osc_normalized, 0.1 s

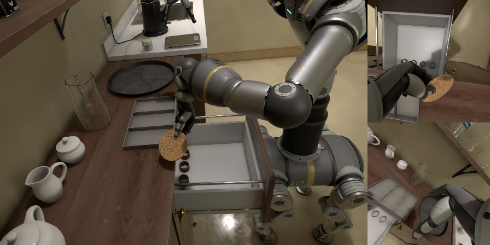R 532 18 597, 0 0 -100, 100 0 0, 81, tips 13 -10 103, 18 89 104, 3 90 105, -11 90 102, -24 88 86. L 552 302 342, 54 62 -58, 37 44 82, 2, tips 13 -32 104, 19 -47 105, 5 -45 105, -9 -36 47, -18 -35 42. Camera 457 884 860, 10 -77 -63, -99 -4 -11

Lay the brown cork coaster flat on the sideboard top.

[0.000, 0.000, 0.000, 0.000, 0.000, 0.000, -1.00, 0.000, 0.000, 0.000, 0.000, 0.000, 0.000, 0.000, 0.000, 0.000, 0.000, 0.000, 0.000, 0.000, 0.000, 0.000, 0.127, 0.057, -0.006, 0.012, 0.004, -0.081, 1.00, 0.000, 0.000, 0.000, 0.000, 0.000, 0.000, 0.000, 0.000, 0.000, 0.000, 0.000, 0.000, 0.000, 0.000, 0.000]
